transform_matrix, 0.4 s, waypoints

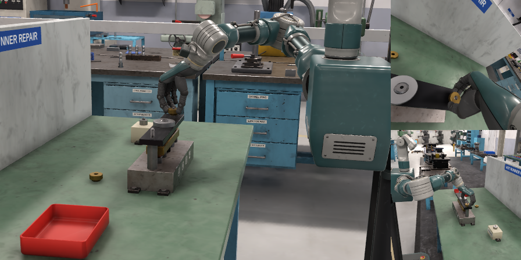R 462 -237 145, -2 0 -100, 95 -32 -2, 23, tips 16 28 124, 21 65 125, 4 67 125, -13 61 122, -28 63 109. Base. Camera 172 1201 450, 15 -96 -24, -99 -16 2
matrix: 0.324 0.946 -0.020 0.462 0.946 -0.324 0.004 -0.237 -0.003 -0.021 -1.000 0.145; gripper: 0.023; thumb: 0.016 0.028 0.124; index: 0.021 0.065 0.125; middle: 0.004 0.067 0.125; ring: -0.013 0.061 0.122; little: -0.028 0.063 0.109
base: 0.000 0.000 0.000

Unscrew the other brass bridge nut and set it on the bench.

matrix: -0.463 0.886 -0.010 0.462 0.886 0.463 0.005 -0.239 0.009 -0.007 -1.000 0.146; gripper: 0.008; thumb: 0.016 0.049 0.118; index: 0.020 0.054 0.122; middle: 0.005 0.060 0.123; ring: -0.013 0.060 0.122
base: 0.000 0.000 0.001
